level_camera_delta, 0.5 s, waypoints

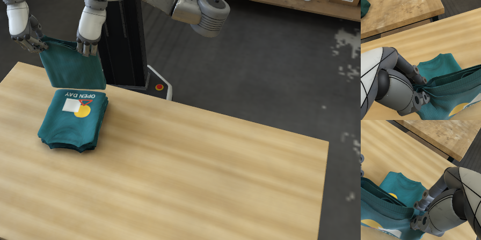R -441 825 915, 27 95 17, -10 21 -97, 2, tips 16 37 136, 26 54 136, 8 58 137, -11 46 129. L -301 823 901, -23 95 23, 10 -21 97, 0, tips 18 -46 133, 26 -61 136, 7 -60 137, -12 -55 129. Base. Camera 1908, 0 80 60, 100 0 0

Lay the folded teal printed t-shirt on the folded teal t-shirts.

R499525488505500498498t507547476i492477488m497483491r500500500 L499526489505500500500t504467481i495525488m499515492r500500500 B500500500
